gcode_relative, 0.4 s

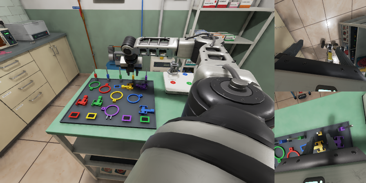R 440 -524 947, 22 -37 -90, -86 -51 0, 40. L 420 358 1069, 0 0 -100, 0 -100 0, 110. Base. Head -55 40. Camera 89 -70 1285, 44 -63 -64, -82 -57 0

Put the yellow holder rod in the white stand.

T1 G91 G1 X8.0 Y-11.9 Z-28.0
